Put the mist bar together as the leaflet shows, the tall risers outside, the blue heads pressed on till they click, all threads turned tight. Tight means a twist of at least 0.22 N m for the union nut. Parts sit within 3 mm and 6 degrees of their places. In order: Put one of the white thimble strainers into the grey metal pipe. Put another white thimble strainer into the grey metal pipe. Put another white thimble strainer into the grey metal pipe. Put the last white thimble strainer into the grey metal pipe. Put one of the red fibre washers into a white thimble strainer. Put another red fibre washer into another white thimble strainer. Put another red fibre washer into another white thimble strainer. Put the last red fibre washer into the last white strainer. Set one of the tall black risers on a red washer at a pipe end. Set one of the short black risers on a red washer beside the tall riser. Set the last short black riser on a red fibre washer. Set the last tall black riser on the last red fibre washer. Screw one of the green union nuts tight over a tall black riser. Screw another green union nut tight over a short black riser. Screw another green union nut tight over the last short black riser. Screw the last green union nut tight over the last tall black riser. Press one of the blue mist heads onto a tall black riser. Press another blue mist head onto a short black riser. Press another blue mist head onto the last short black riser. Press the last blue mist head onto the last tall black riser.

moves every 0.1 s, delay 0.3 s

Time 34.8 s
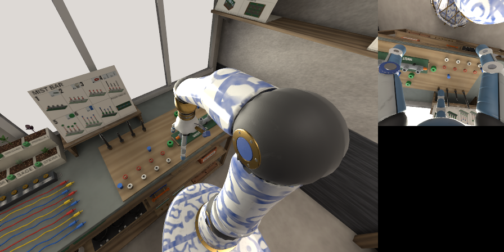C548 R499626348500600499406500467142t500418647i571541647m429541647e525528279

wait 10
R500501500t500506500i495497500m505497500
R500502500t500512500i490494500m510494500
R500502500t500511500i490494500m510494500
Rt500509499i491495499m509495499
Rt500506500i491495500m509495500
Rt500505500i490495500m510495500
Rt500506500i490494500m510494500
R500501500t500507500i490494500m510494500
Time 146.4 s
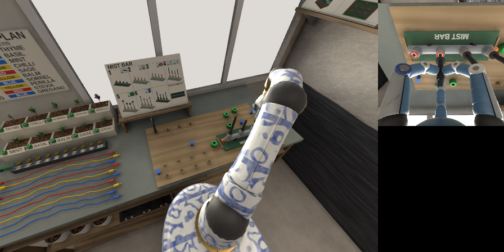C548 R597647402499600499402499519008t500487632i510505632m489506632e563560332

R500507500
R500506500
R500505500
R500505500
R500505500
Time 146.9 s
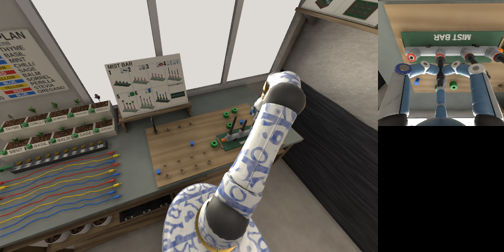C548 R597651402499600499402499519008t500487632i510505632m489506632e564561333

R500505500
R500504500
R500503500
hold
hold
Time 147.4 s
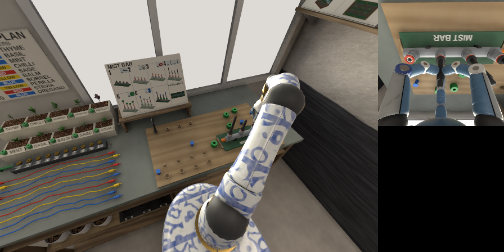C548 R597654402499600499402499519008t500487632i510505632m489506632e564562334

R500501500t500503499i497497498m504498498
Rt500500501i499500500m501500500
Rt500499500i501500500m499500500
Rt500498500i501501500m498501500
Rt500498500i502501500m498501500
Rt500497500i502501500m498501500
hold
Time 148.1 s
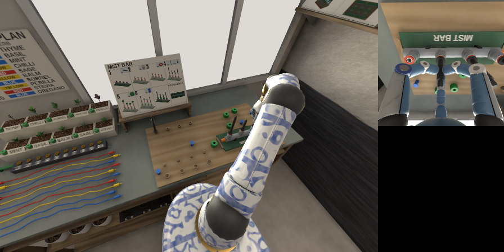C548 R597654402499600499402499519010t500486632i511506632m488506632e564562334

Rt500499500i502502500
R500494500t500496500i505504500m495503500
R500485500i505504500
R500471500t500496500i505503500
R500456500m497502501
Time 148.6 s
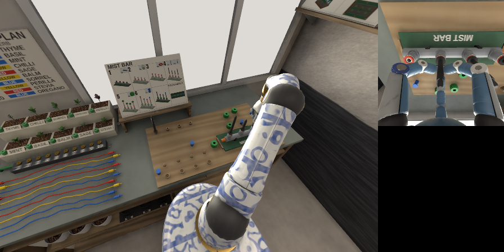C548 R597654402499600499402499519016t500483632i513507632m486508632e564562334

R494458501
R484475504500500500500t500499501
R471491509
R458497512t500499500
R449498512
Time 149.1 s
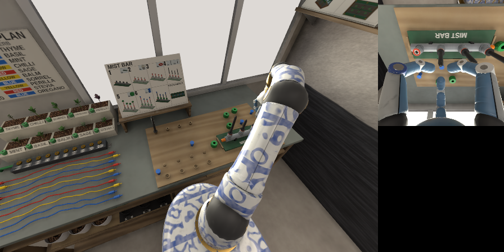C548 R595637402499600500402499519028t500478632i519511632m481511633e561556331

R446499512
R446501511
R445501510
R444501508
R445501508
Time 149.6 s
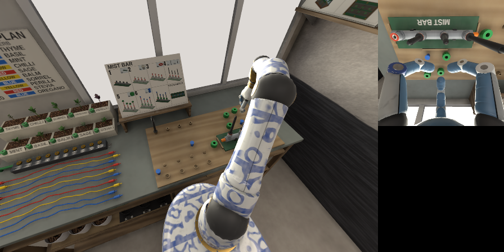C548 R572636408500600499402500519029t500477632i519511632m481511633e550553332

R445501507
R445501506
R444501504
R444502503
R445502502
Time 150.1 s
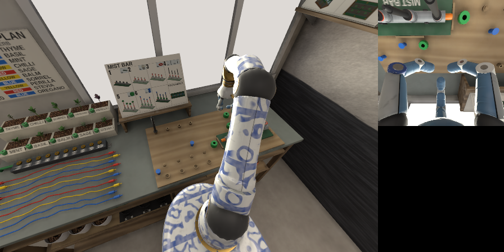C548 R542637412500600499402500519029t500477632i519511632m481511633e538551334

R445502501
R445502500
R444503499501500501500
R444503498
R444502496
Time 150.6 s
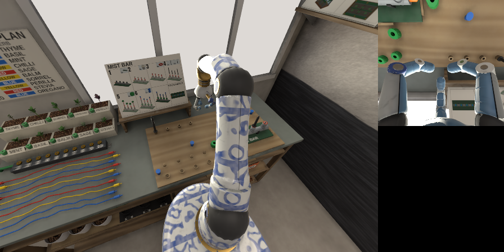C548 R513638413500600499402500519029t500477632i519511632m481511633e526553337

R445502495
R445503494
R445503493
R445503491
R446503489
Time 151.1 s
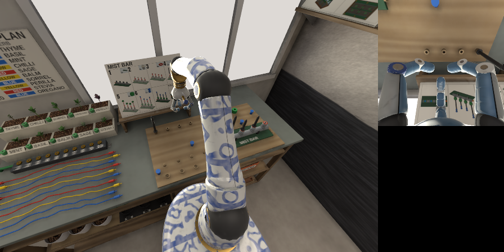C548 R484639412500600499402500519029t500477632i519511632m481511633e513556339

R448503488
R455502488
R466502490
R480501493
R492500497
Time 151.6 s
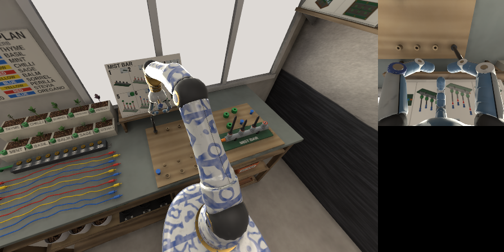C548 R454641405500600499402500519029t500477632i519511632m481511633e499562339

hold
R500500500
hold
R500504499
R499511499
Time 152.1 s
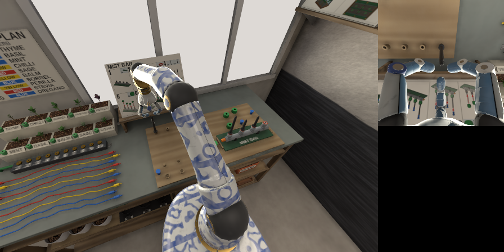C548 R448641404500600499402500519029t500477632i519511632m481511633e496564339

R499520499
R499528499
R500532499
R500532500
R500527500
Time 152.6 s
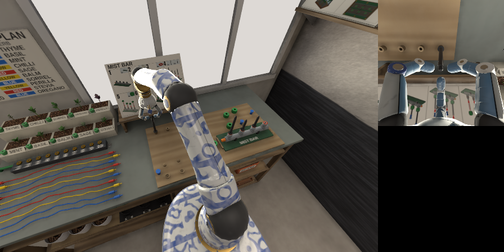C548 R448649403500600499402500519029t500477632i519511632m481511633e495565340

R500522500
R500515500t500505500i496498500m505498500
R500509500
Rt500505500i496498500m505497499
Rt500504500i496498500m504497499
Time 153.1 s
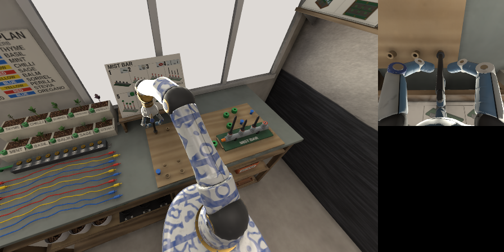C548 R448662403499600499402500519027t500478632i518511632m481511633e494570343

Rt500503500i496497500m504497500
R500500500t500503500m504498500
Rt500504500i496497500m504498500
Rt500504500i496498500m504498500
Rt500499500i499500500m500499500
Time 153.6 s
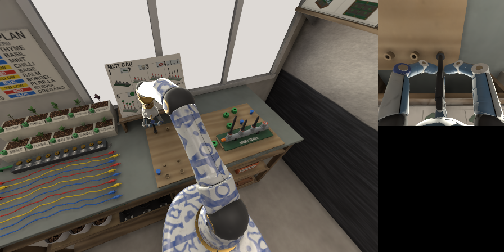C548 R448663403499600499402500519013t500485633i512507632m488507633e494570343

Rt500502498i497498497m503498497
Rt500504496i494496495m507496494
Rt500507495i492495493m509495493
Rt500506496i492496494
Ri493496495
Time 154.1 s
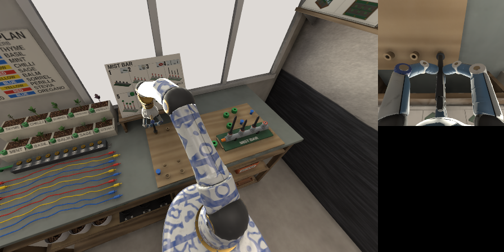C548 R448663403499600499402500519008t500487632i510506632m490506632e494570343

R500497500
R501493500
R501487500
R500483500
R500485500
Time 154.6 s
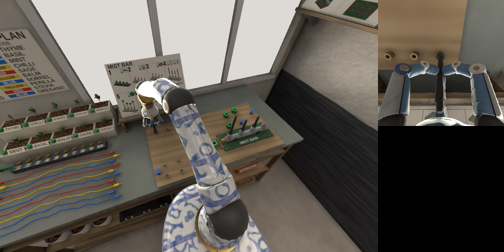C548 R448662403499600500402499519008t500487632i510506631m490506631e494570342

R500491500
R500496500
hold
hold
hold
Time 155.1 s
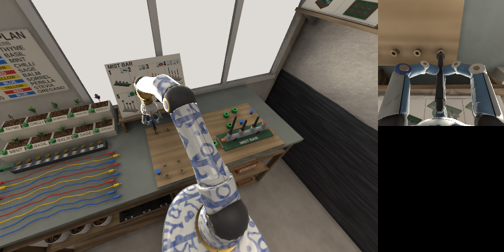C548 R448656403499600499402500519008t500487632i510506631m490506631e495568341

B500499500
B499494500
B497487500
B495479500
B493471500
B492464499
B490458499
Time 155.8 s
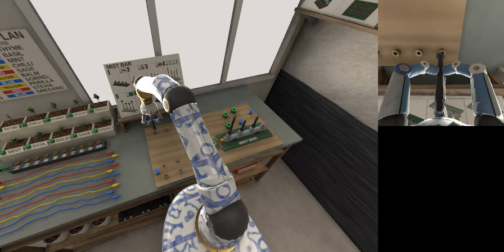C548 R448656403500600499402500519008t500487632i510506631m490506631e496568341

B489453500
B488448500
B488446499
B487444499
B487442500
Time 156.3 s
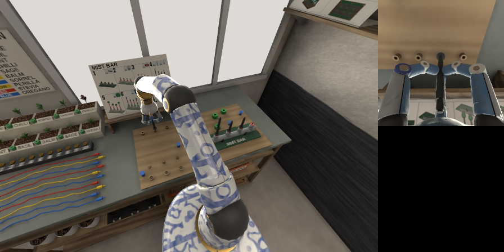C548 R448656403500600499402500519008t500487632i510506631m490506631e498568342

B487442500
B487444499
B488447499
B489451500
B490457500
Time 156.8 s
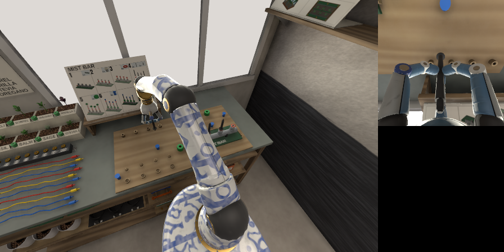C548 R448656403499600499402500519008t500487632i510506631m490506631e495568341

B491462500
B493468499
B495475499
B496484500
B498492500
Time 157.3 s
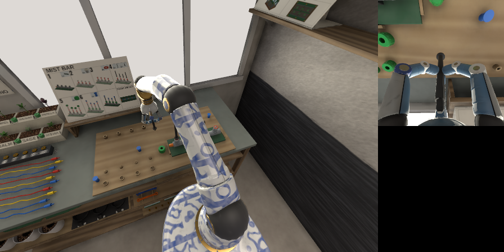C548 R448656403499600499402499519008t500487632i510506631m490506631e494568341

hold
hold
hold
hold
hold
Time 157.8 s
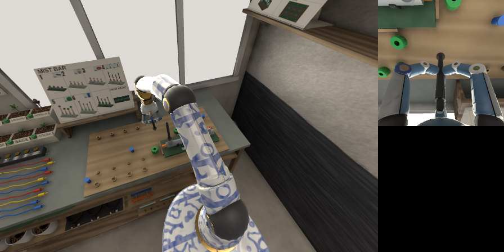C548 R448656403499600499402500519008t500487632i510506631m490506631e495568341

R508498505
R517495510
R531491514
R541489515m507494495
R548488513
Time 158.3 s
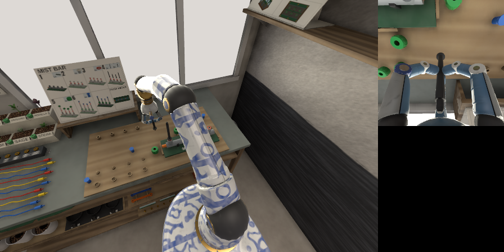C548 R450656405499600499402500519008t500487632i510506631m490506631e496567342

R551487510
R553487506
R553487503
R553488499
R553488496
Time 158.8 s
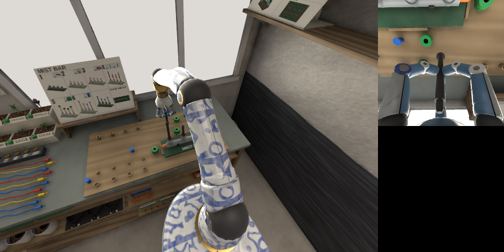C548 R473650411499600500402499519008t500487632i510506631m490505632e510560342

R553488492
R552488490499499499500
R551489487
R550489485
R549490482
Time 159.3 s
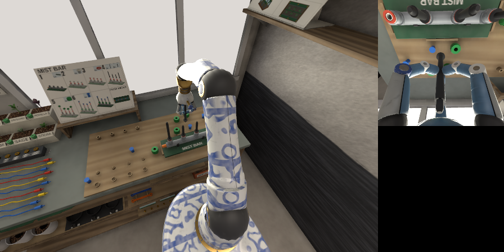C548 R503643409499600500402499519008t500487632i510506631m490505632e523551335

R545491482
R535493484
R524495488
R513497494
R505499498
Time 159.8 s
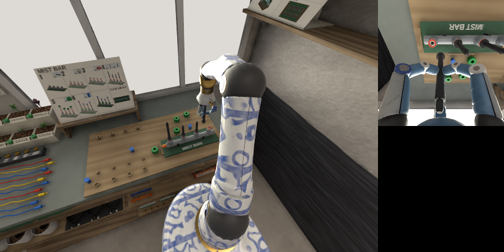C548 R525639401499600500402499518008t500487632i510506631m490505632e533543325

R500500500
hold
hold
R499504500
R498508500
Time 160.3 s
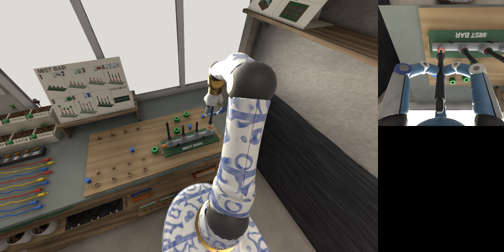C548 R530638399499600499402500518008t500487632i510506631m490505632e534542324

R499511500
R500511500i494495496m508495494
R500509500
R500508500
R500507499
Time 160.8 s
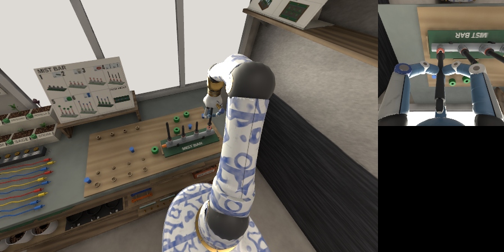C548 R530641399500600499402500518008t500487632i510506631m490505632e534543326

R500506499
R500505500
R500505501
R500505500
R500505500
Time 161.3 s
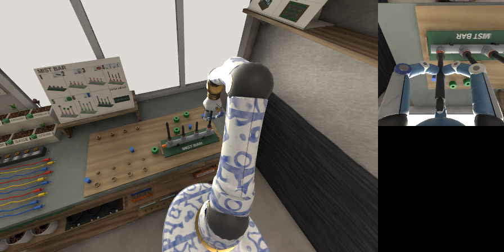C548 R530645399500600499402500518008t500487632i510505631m490505632e534544327

R500504500
R500503500
hold
hold
hold
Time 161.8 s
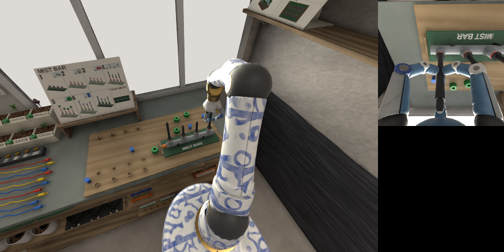C548 R530648399500600499402500518008t500487632i510505631m490505631e534545328

Rt500503500i496498499m505497498
Rt500489510i509505511m492504510
Rt500465519i533520519m467519519
Rt500446515i549529515m451529516
Rt500450505i546527505m449530505
Rt500467498i529517498
Rt500482497i517510496m483510496
Rt500491498
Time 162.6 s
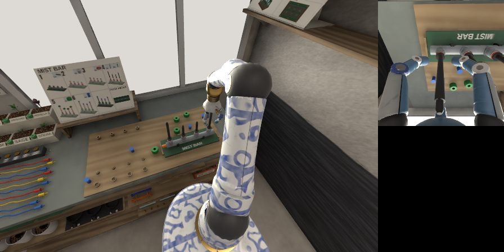C548 R530648399500600499402500518092t500444651i547527651m454526651e534545328

Rt500495498
hold
R500495500t500508500i495498500m504497500
R500486500t500514500i490495500m509495500
R500473500i490494500m509495499
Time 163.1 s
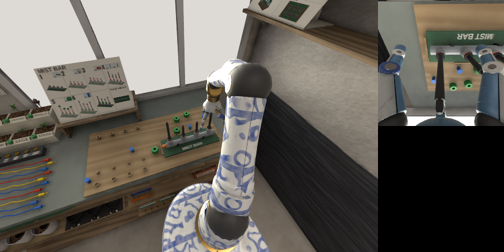C548 R530648399500600499402500518142t500418647i570540647m430541647e534545328

R500460500t500508499i491495499m508495499
R500452499t500505500i491495500m509495500
R500449500t500505500i490494500m510494500
R497461504500501500500t500505500i490494500m510494500
R491482512500503501500t500506500i490494500m509495500
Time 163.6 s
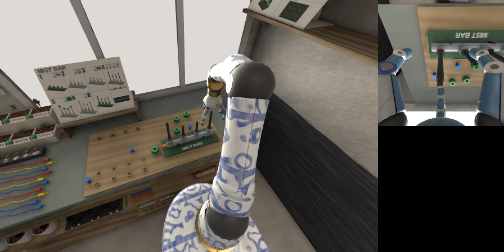C548 R530635399500600500402500518119t500433646i557533647m441534647e533541322

R482502521500506503500t500507500i490494500m510494500
R474514529501509505500t500508500i490494500m510494500
R468520533502511506500t500509500i490494500m510494500
R466524533502512506500t500509500i490494500m510494500
R465527531503513506500t500508500i495497500m510494500
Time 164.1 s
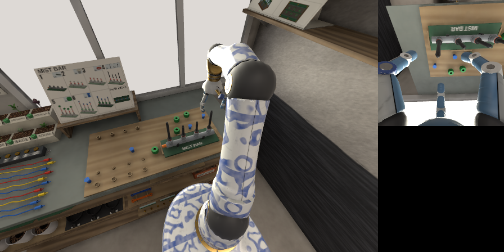C548 R524624405497600500403497524090t500442647i543525647m456525647e532544327

R465530528504514506500t500510500i495497500m505497500
R465532525504514507500t500512500i496498500m504498500
R465533522504515507500t500508500i499499500
R465536518505516507500t500503499i493496498m507496498
R465539513506517507500t500502500i499500500m501500500
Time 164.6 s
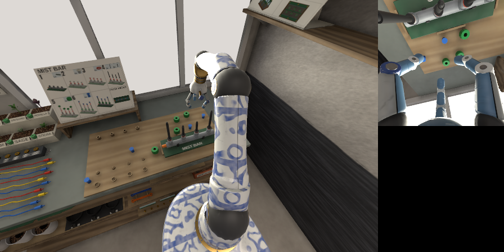C548 R504639422486599506413485548060t500458647i531518647m468518647e526556340

R468541507507516507500t500502499i497499499m502499499
R471542501507516506500t500507499i494497498m506497498
R477537497506513505500t500499500i501500500m499500500
R485529495504509503500t500503500i497498500m503498500
R494518496502505502500t500499501i505502502m495503502
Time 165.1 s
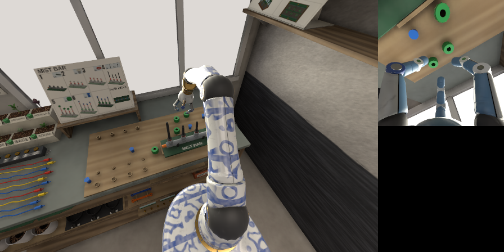C548 R488657428479596518431473567051t500464646i528516646m472516646e519563345

R498508497m497502501
hold
R500500500
hold
R499504501
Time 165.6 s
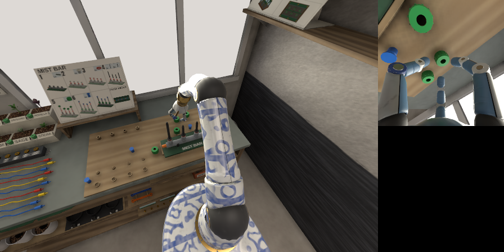C548 R483668427478594525440467573051t500465647i529516647m471517647e517564346

R497511504
R497517505
R498519503
R500516500t500502500i497499499m503499499
R500511499t500505499i492496498m507496498
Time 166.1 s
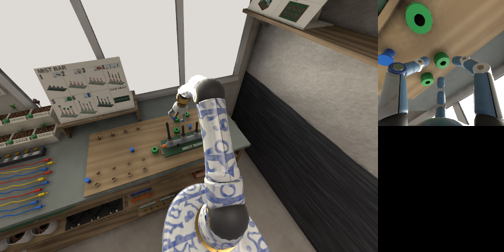C548 R482672428478594524440467573052t500465647i530517647m471517647e516567348

R500507500t500501500i499500500m501500500
R500504500t500504499i495497499m505497499
R500502500t500507498i491495497m508495497
R500502500t500512496i485491494m515491494
R500502500t500510497i485492494m514492494
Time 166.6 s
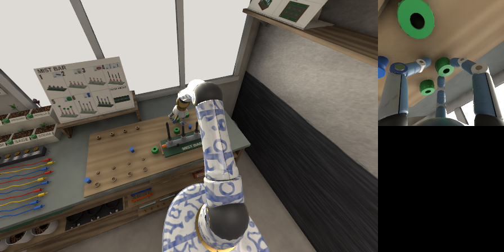C548 R482678428478594525440467573045t500468646i526515646m474515646e516570350

Rm514494495
hold
hold
R501496499
R501489499
R501478498
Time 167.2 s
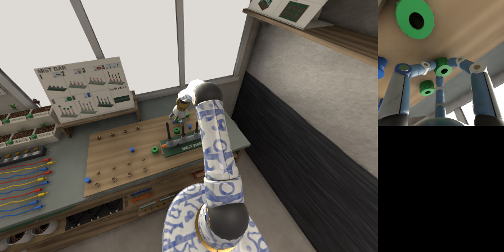C548 R482678428478594525440467573031t500480643i523510645m476510644e516570350

R500468496500501500500i487497495
R501457490500503500500
R501451482500505500500
R501449473501506500500
R501452468501508501500
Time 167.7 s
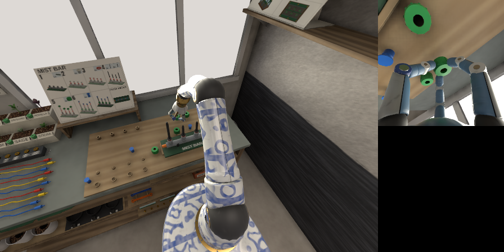C548 R482665426478594526442467574031t500479643i523509645m477509645e516562344

R500455463500511501500
R500458459500513501500
R498461456500514500500
R497463454501516501500
R494466453501518501500i487498495
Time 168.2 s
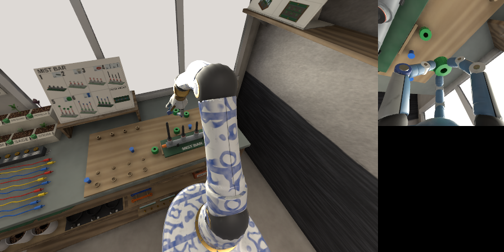C548 R483641409482593531455464582031t500479643i523509645m477509645e516542322

R491467451501521501500t500502499
R487469452501525500500
R484472457502527500500
R482478469502526500500
R482484482502521500500
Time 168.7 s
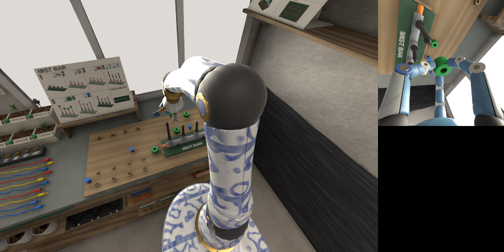C548 R479623385493592539486461591031t500479643i523509645m477509645e517530295

R488492493501512499500
R495498497500505499500
R499500499
hold
R500501500
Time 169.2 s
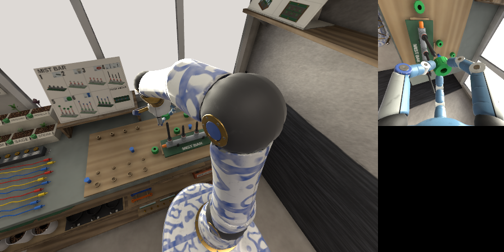C548 R473616376506591542514458590031t500479643i523509645m477509645e517529289

R501505500501500500500
R501511500502500499500
R501517500502499499500
R500521500
R500521500
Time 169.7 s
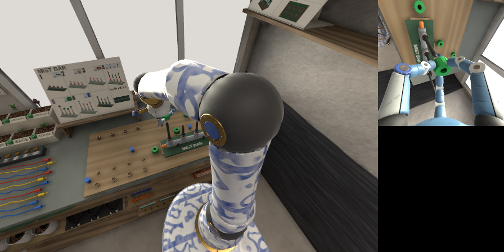C548 R473619376506590543513456589031t500479643i523509645m477509645e516529290

R500519500
R500516499
R500512499
R500510500
R501508500m514497495
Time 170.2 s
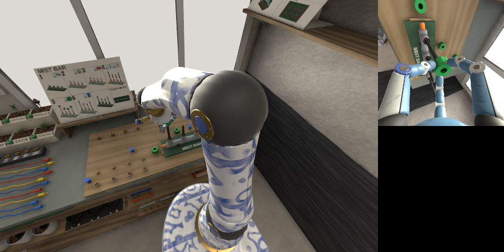C548 R473628376506590544513456589031t500479643i523509645m477509645e513530293

R500506500
R500505500
Ri487498496
hold
hold
